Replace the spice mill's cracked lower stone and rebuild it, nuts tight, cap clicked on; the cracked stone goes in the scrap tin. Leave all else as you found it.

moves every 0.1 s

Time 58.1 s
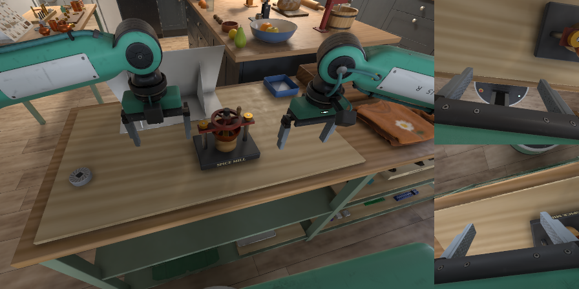C546 R554595345500600499403500477110e640553312 L467590341500600500598500521110e381545306

R499499499 L499499499
L495499497
L489499494
L477500490
L464500485
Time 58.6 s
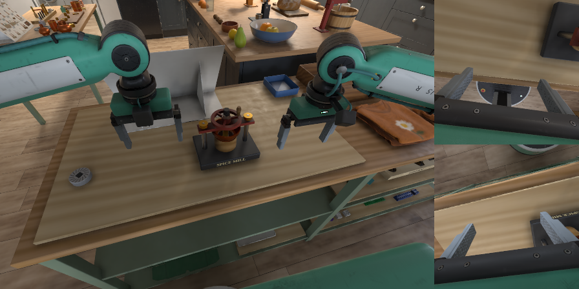C546 R554595345500600499403500477110e640553312 L460590339499600500598501521110e377545303

L454499481
L450499479
L450500479e463503460
L450500480
L450499480
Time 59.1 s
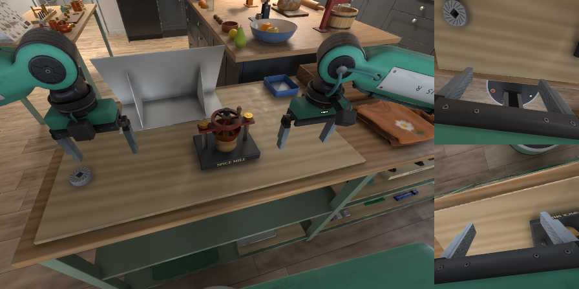C546 R554595345500600499403500477110e640553312 L434590328500600500598500521110e357548283

L449499479
L449499479
L449500479
L450500480
L450500480e483505450
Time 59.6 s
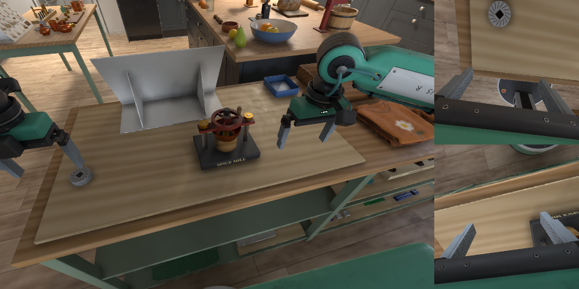C546 R554595345500600499403500477110e640553312 L408590318500600500598500521110e344552256

L450499480e486503449
L450499479
L452499480
L454499481
L463499485
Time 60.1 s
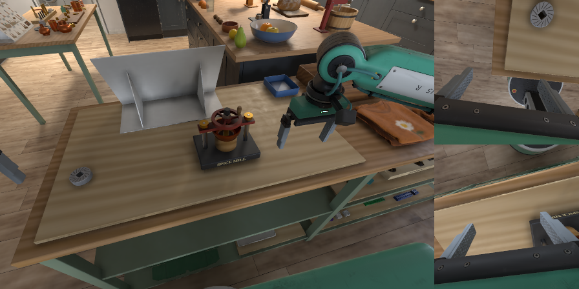C546 R554595345500600499403500477110e640553313 L382589308500600499598500521110e339555230

L475500489
L487500494
L495499497
hold
hold
hold
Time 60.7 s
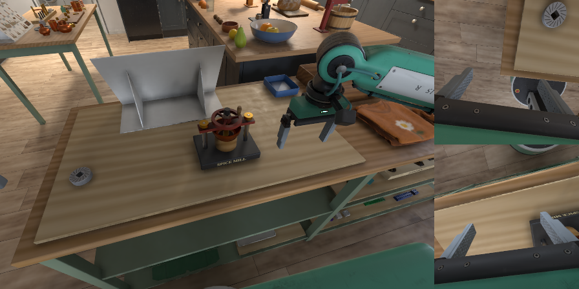C546 R554595345500600499403500477110e640553313 L377590306500600499598500521110e338556224

hold
hold
L501499499
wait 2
L501499499 B500499501
B497495509
B493487523
B489477539
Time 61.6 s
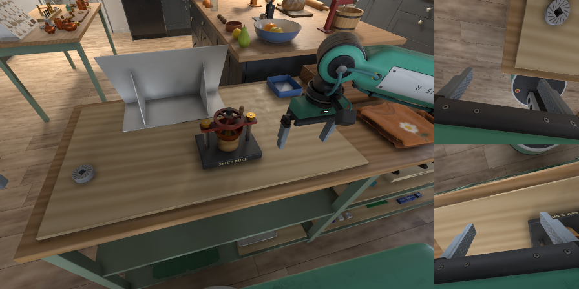C546 R554595345500600499403500477110e641553313 L378590306500600499598500521110e340556221

B486468553
B483462563
B482459570
B482457573
B482458572
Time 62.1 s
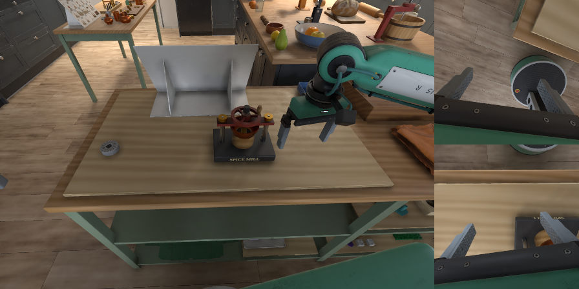C546 R554595345500600499403500477110e640553316 L377589306500600499598500521110e341556219

B483461567
B485466558
B488473547
B491481533
B495491517
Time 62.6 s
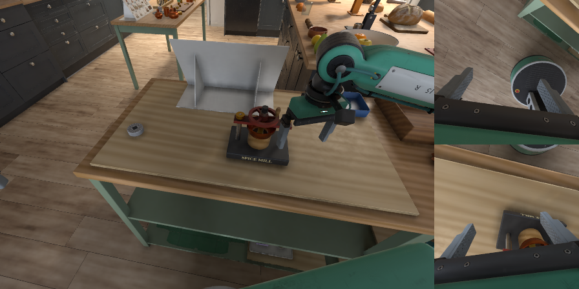C546 R554595345500600499403500477110e639553313 L377589306500600499598501521110e338556224

hold
hold
hold
L501498498
hold
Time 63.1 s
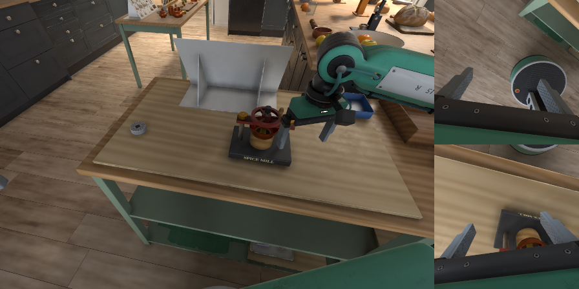C546 R554595345500600499403500477110e640553313 L377589306500600499598500521110e338556224

hold
hold
R498497503500504500500
R496495506500509500500
R493493511500518500500
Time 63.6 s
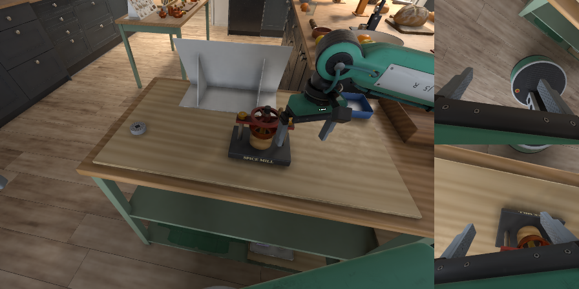C546 R553594346500600499401500484110e639553314 L377589306500600499598500521110e338556224

R491491514500526500482
R489490517500534500500
R489490517500539500465
R489490517501541500500e488492513
R489490516501542500476e486490513
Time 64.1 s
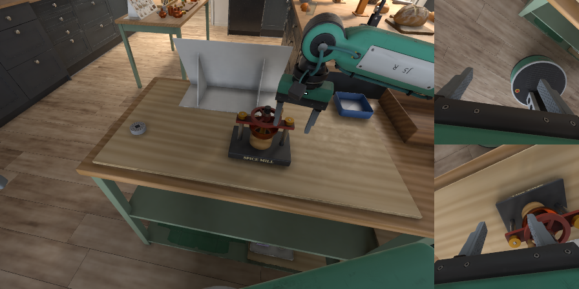C546 R547590355500600499410500544069e633550321 L377589306500600499598500521110e338556224

R490491515501542500500e488490511
R490491515500542501485
R490491516500541501500
R490491516500541500500
R490492517501540500500
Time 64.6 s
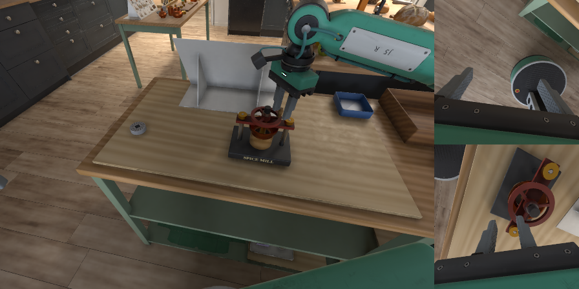C546 R542585364500600499466501594033e626546327 L377589306500600499598500521110e338556224

R489492517501537500500
R490493515500530500500e485490510
R491494513500524500500
R494496510501517500500
R497499507501510500500
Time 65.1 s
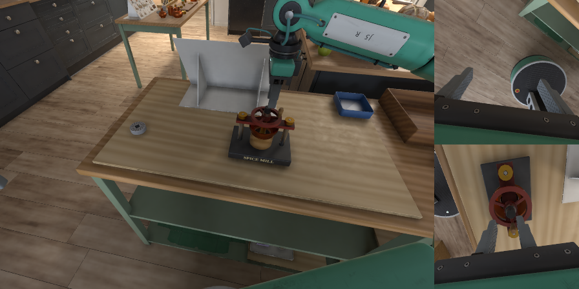C546 R537582372500600500517500599033e619542331 L377589305500600499598500521110e339556224

R499500503500504500500
hold
hold
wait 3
R502499498
hold
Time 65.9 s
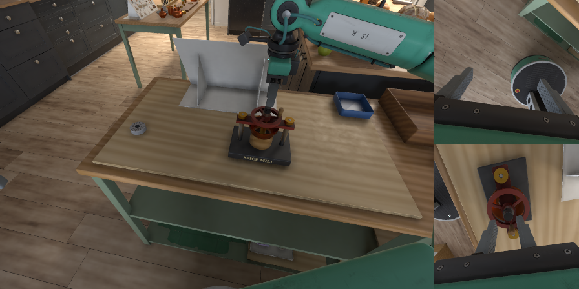C546 R536582373500600500520500598033e619542332 L377589305500600499598500521110e338556224

hold
hold
R500503500
R500509501500499500500
R500516502
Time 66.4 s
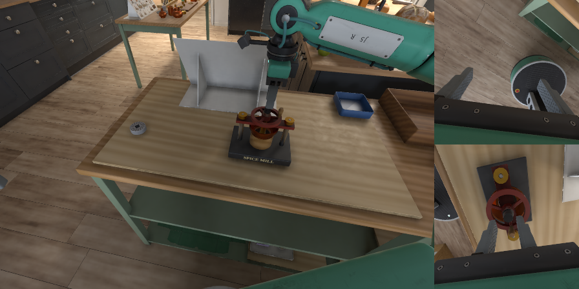C546 R536585373500600500519500598033e619543332 L377589305500600499598500521110e338556224

R501519502500499500500
R501516500
R501510499
hold
hold
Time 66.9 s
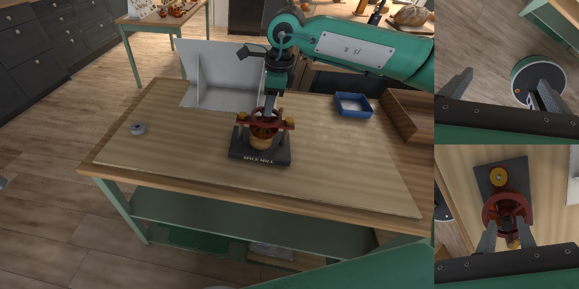C546 R536591374500600500519500598033e619546332 L377589305500600499598500521110e338556224

R500499499501500500467
hold
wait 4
R501498498
R501495498
R501493498
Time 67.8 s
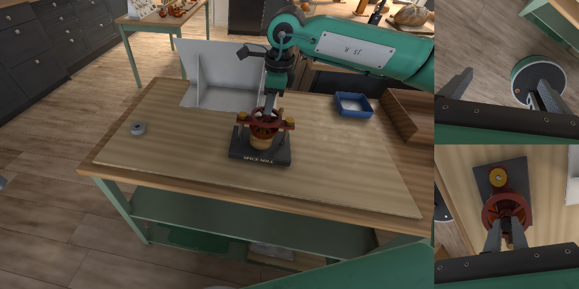C546 R536591374500600500519500598017e619546332 L377589305500600499598500521110e338556224

R501491498
R501488498
R500486498
R500492499
R501497501
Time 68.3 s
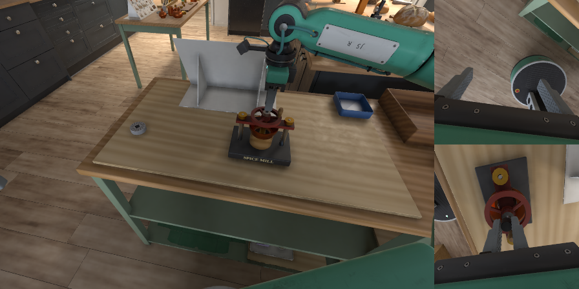C546 R536587374500600501519499598017e619544333 L377589305500600499598500521110e338556224

R501498500
R501499499
hold
hold
R501496501500499501500
